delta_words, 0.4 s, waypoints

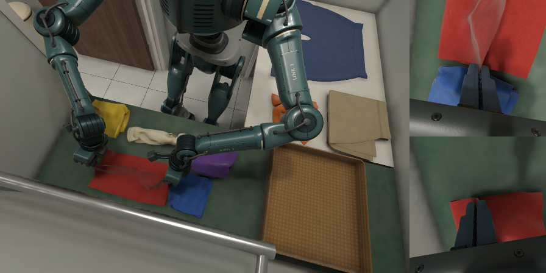R -374 686 153, -35 89 -30, 21 39 90, 2. L -96 690 96, -34 90 -29, 21 37 90, 2. Base. Camera 1530, 4 93 36, 100 -5 0

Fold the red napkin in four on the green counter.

R right 4 down 30 away 16 tipnear 1 ccw 1 tipright 1 close 1 L right 3 down 30 away 17 tipnear 2 close 1
